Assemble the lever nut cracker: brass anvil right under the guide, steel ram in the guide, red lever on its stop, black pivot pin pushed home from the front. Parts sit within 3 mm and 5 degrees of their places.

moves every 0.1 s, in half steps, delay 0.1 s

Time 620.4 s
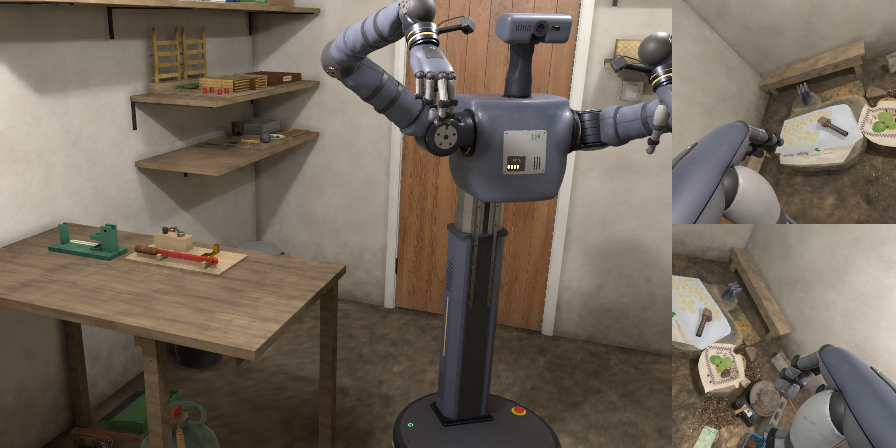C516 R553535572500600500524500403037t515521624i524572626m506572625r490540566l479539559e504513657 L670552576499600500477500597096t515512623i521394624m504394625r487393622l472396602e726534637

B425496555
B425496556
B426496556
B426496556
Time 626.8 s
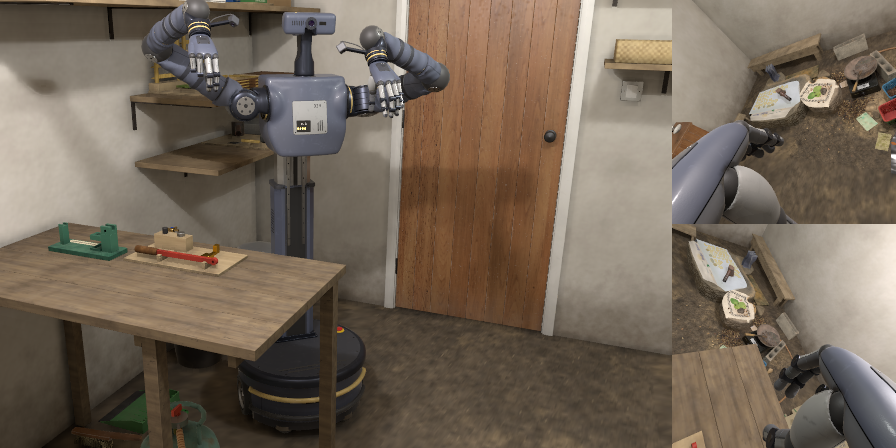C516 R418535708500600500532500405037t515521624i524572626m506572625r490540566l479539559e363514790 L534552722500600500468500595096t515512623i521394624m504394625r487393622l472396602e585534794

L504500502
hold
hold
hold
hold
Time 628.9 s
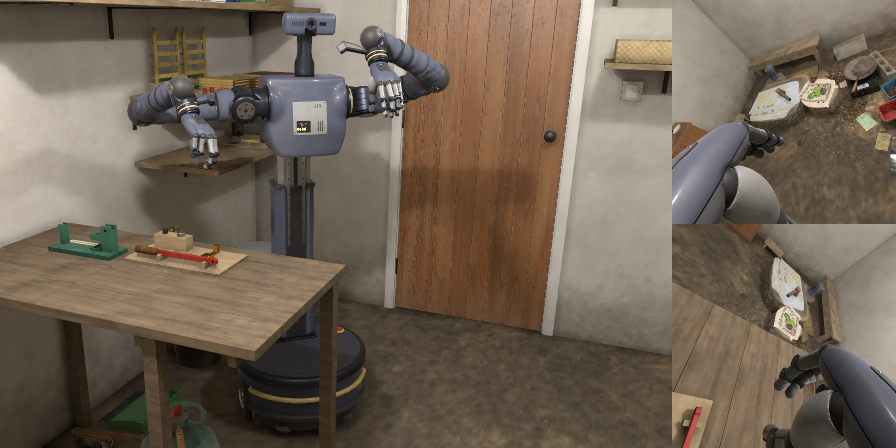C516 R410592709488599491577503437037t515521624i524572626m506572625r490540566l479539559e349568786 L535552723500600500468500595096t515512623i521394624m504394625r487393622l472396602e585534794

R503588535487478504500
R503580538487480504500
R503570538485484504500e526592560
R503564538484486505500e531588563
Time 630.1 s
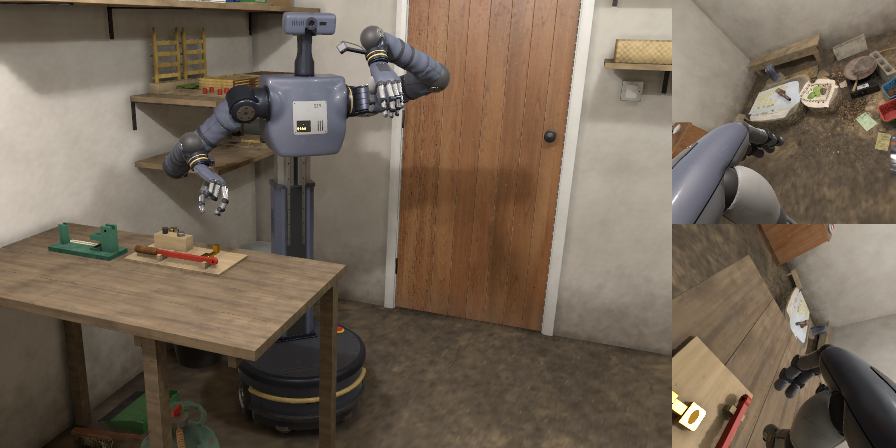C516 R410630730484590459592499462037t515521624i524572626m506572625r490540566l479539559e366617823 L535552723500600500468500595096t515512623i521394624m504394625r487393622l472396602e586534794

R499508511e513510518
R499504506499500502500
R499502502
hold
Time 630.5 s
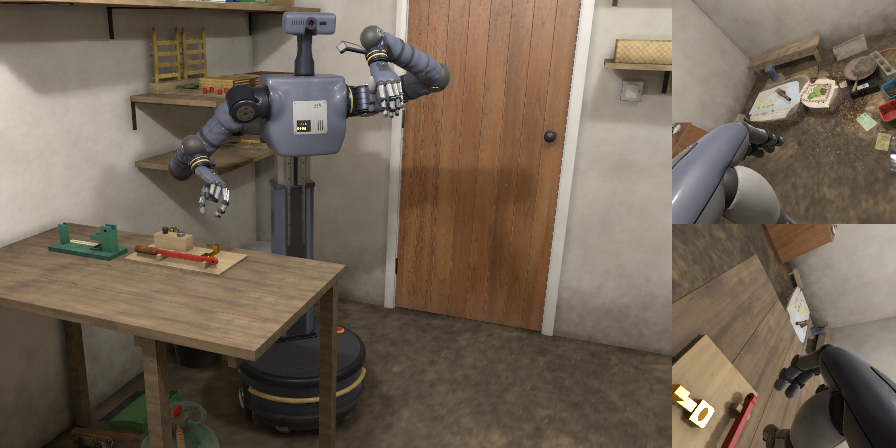C516 R410632733482588457593500463037t515521624i524572626m506572625r490540566l479539559e369619827 L535552723500600500468500595096t515512623i521394624m504394625r487393622l472396602e586534794

hold
R504514515
R508530533
R511546548
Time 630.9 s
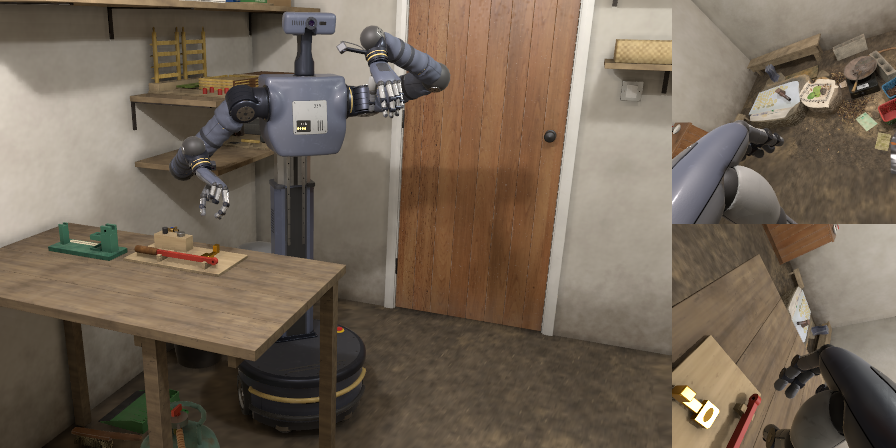C516 R410634735482588457593500463037t515521624i524572626m506572625r490540566l479539559e369619829 L535552722500600500468500595096t515512623i521394624m504394625r487393622l472396602e586534794

R515558559500502500500
R515564559
R511564550
R504560527e533500546
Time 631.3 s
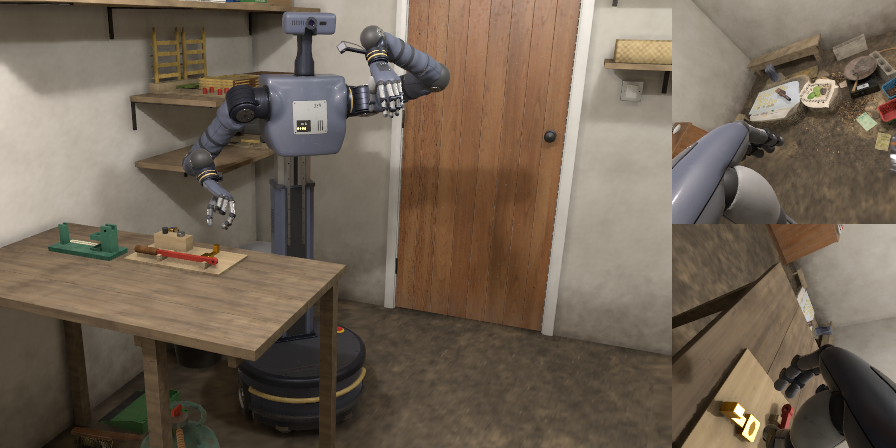C516 R413647747482588457592500462037t515521624i524572626m506572625r490540566l479539559e377620846 L535552723500600500468500595096t515512623i521394624m504394625r487393622l472396602e586534794

R498550504
R497528496
hold
R500500500
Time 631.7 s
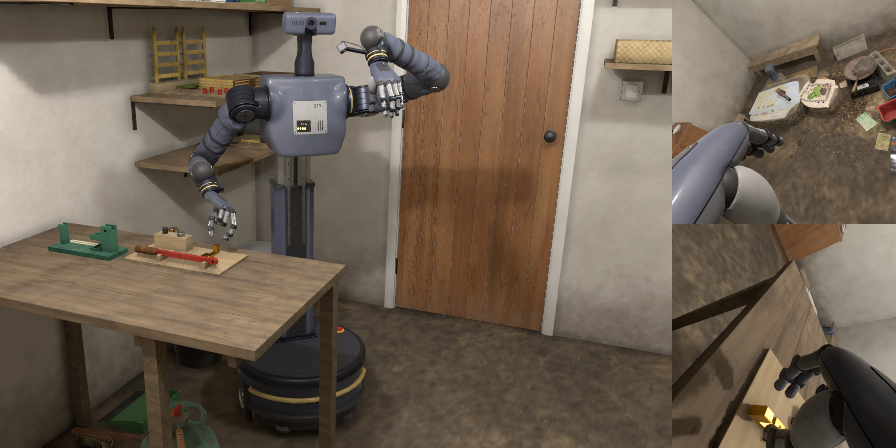C516 R413656748482588457592500462037t515521624i524572626m506572625r490540566l479539559e382620852 L535552722500600500468500595096t515512623i521394624m504394625r487393622l472396602e586534794

hold
R500502500t500504500i500495500m500496500
R498510495t500505500i500494500m500495500
R496518491499500502500i500494500m500495500
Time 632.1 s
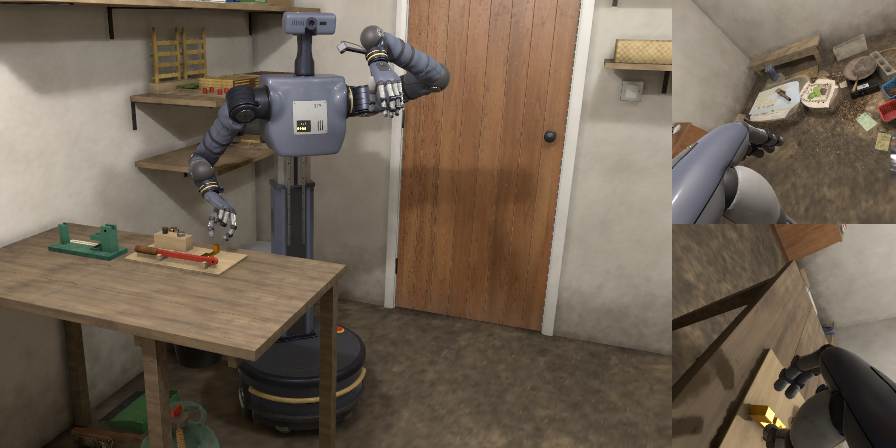C516 R413656748482588457592500462033t515522624i524570626m506570625r490540566l479539559e381620852 L535552723500600500468500595096t515512623i521394624m504394625r487393622l472396602e586534794

R493524487t500504500i500494500m500495500
R494528486t500504500i500494500m500495500
R496526487i500494500m500495500
R496518491t500504500i500494500m500495500
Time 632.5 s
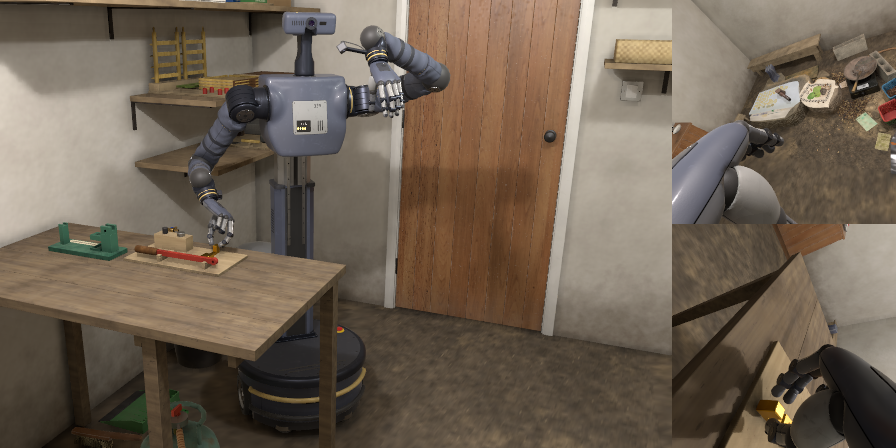C516 R412662745481588457592501462021t515528624i524563626m506564625r490540566l479539559e382621850 L535552723500600500468500595096t515512623i521394624m504394625r487393622l472396602e586534794

R497508496t500504500i500494500m500495500
Rt500504500i500498500m500495500
Rt500504500m500495500
Rt500499500m500494500
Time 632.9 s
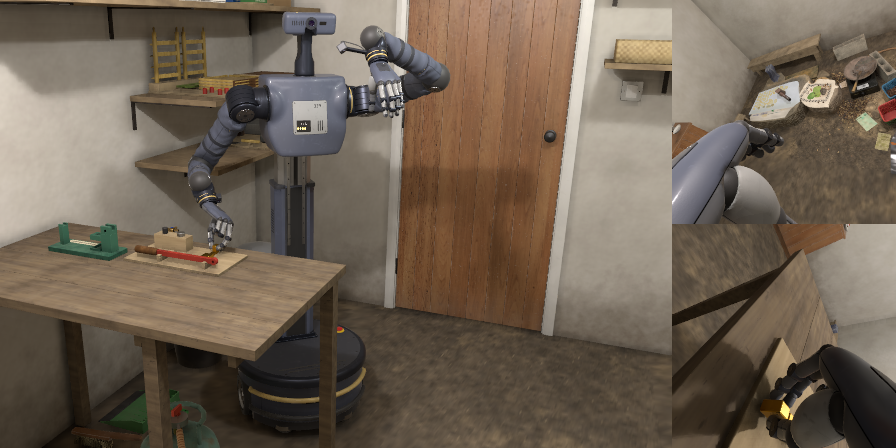C516 R411664745481588457592501462012t515531624i524558626m506559626r490540566l479539559e382622849 L535552723500600500468500595096t515512623i521394624m504394625r487393622l472396602e586534794

Rt501510497i499493498m500495497
Rt502520493i498488496m500491495r500500497l500500498
Rt503530488i497485494m499488492
Rt503528488r500500497l501500497
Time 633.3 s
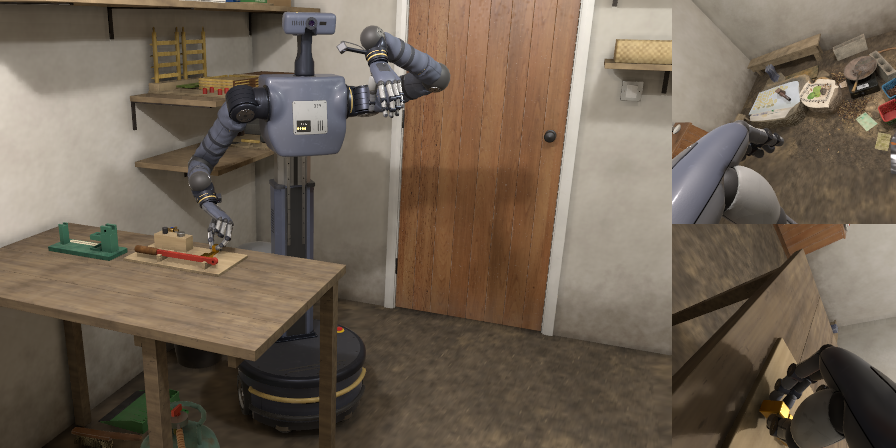C516 R411664745481588457592501462009t515532624i524556625m506557625r490540564l479539558e382622849 L535552723500600500468500595096t515512623i521394624m504394625r487393622l472396602e586534794

R500496500i497486494r500500497
R500476500t503527489i497485494l501501498
R495454497r500500497l500500498
R473440491e476488486
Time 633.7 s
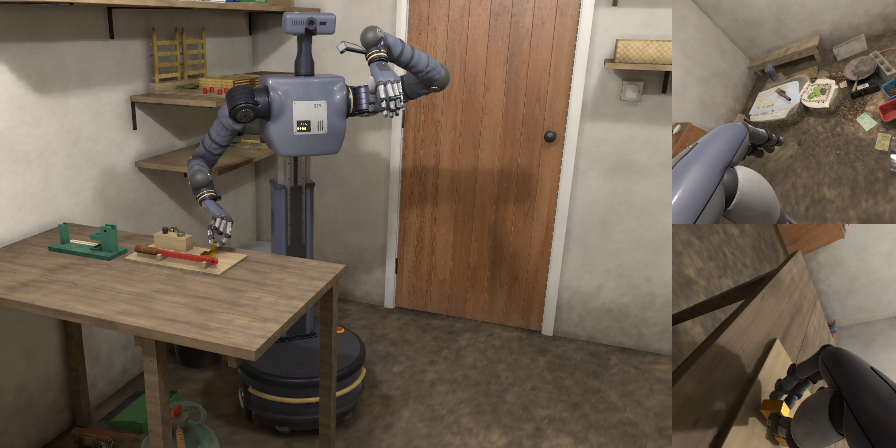C516 R411660744481588457592501462008t515533624i524556625m505557625r490540561l479540555e381621849 L535552723500600500468500595096t515512623i521394624m504394625r487393622l472396602e586534794

R450434484r500501497l500500498
R433434477
R424438477
R417444483r500501498l500501498
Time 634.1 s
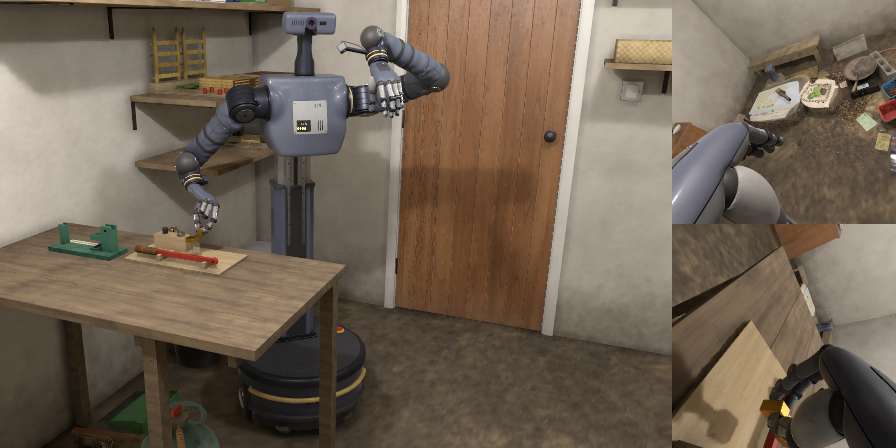C516 R399646740481588457592501462008t515533624i523556626m505557625r490541558l479540553e373617845 L535552723500600500468500595096t515512623i521394624m504394625r487393622l472396602e586534794

R411454495499502502500e477478497
R407472516
R406490531m500488494r500501499l500501499
R410506544
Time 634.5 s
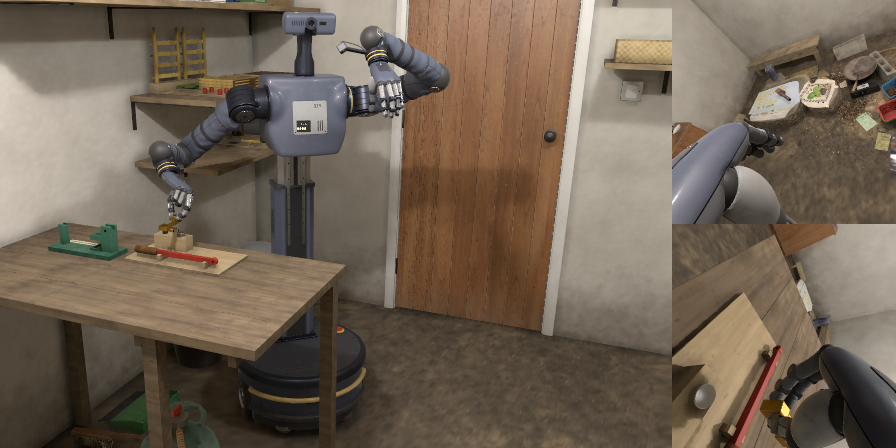C516 R379638741481588457592501461008t515533624i523556626m505557625r490542557l478541551e367611844 L535552722500600500468500595096t515512623i521394624m504394625r487393622l472396602e586534794

R417520554498502499500
R422528561
R426530563
R426530563e527510522
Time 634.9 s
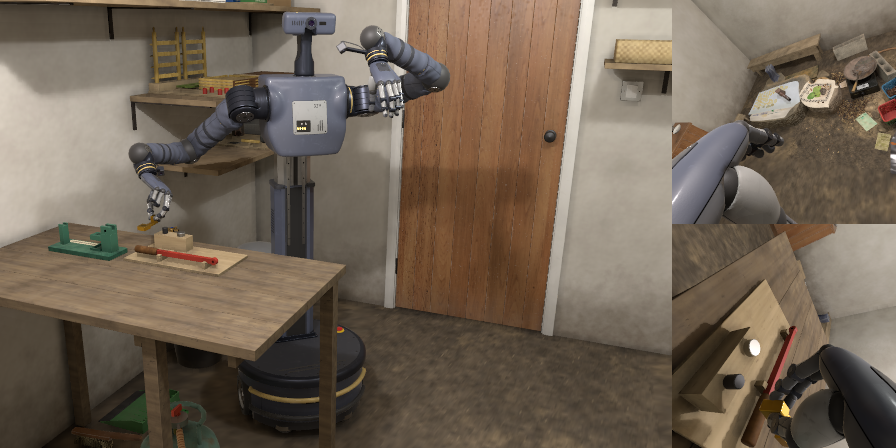C516 R360643753482588456592500461008t515533624i523556626m506557625r490542556l478542551e371609853 L535552723500600500468500595096t515512623i521394624m504394625r487393622l472396602e586534794

R426532563e528520512
R426534562499502502500e516510508
R426532562e504498509
R426532562
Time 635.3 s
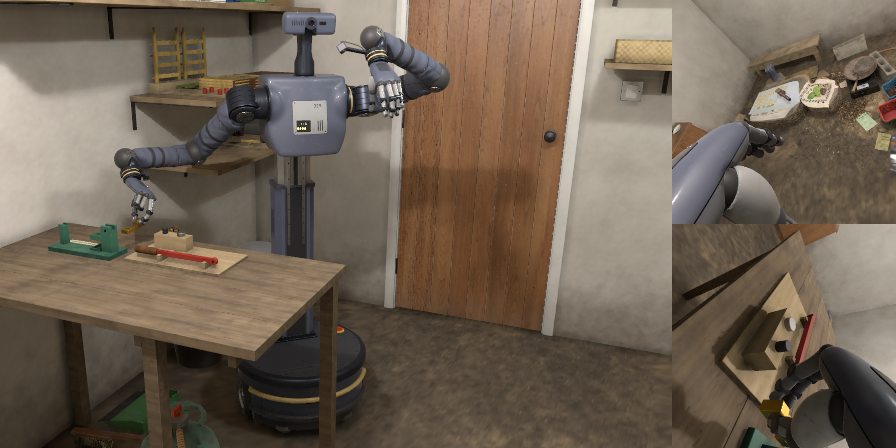C516 R343650766481587455592500460008t515533624i523556626m506557625r490542556l478542551e375611856 L535552723500600500468500595096t515512623i521394624m504394625r487393622l472396602e586534794

R433534553
R450538528
R471538503
R489524495
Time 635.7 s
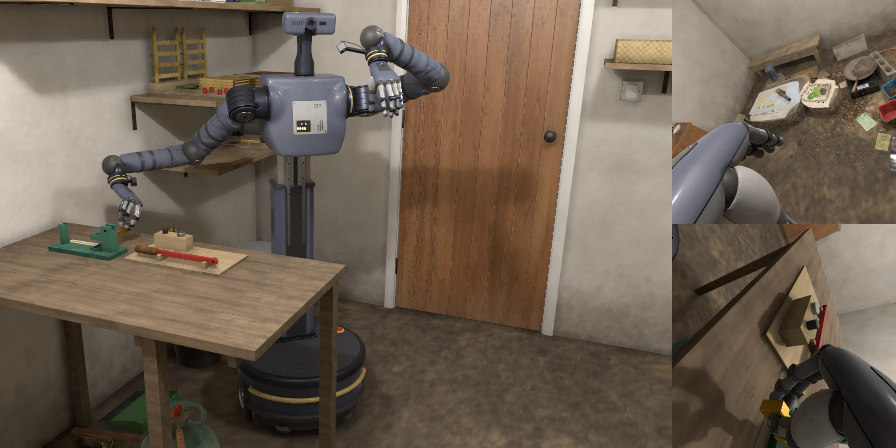C516 R330658775481587455592499460008t515533624i523556626m506557625r490542556l478542551e374611856 L535552723500600500468500595096t515512623i521394624m504394625r487393622l472396602e586534794

hold
R502498501
hold
hold
